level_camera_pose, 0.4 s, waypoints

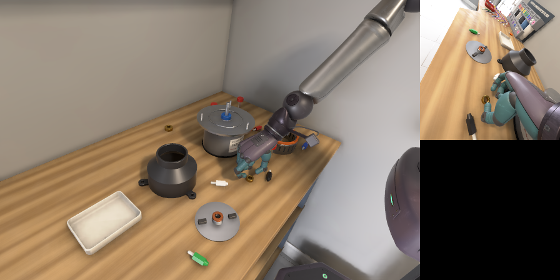R 156 465 481, 0 100 0, -91 0 -41, 18, tips 17 24 107, 17 70 108, 6 43 74, -10 40 66, -22 39 60. Base. Camera 483, 5 58 81, 100 -8 0
R539616370500600500409500459018t500500500i500500500m500500500r500500500l500500500 B500500500

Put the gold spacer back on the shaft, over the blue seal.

R539622372500600500409500459019i500501500m500501500
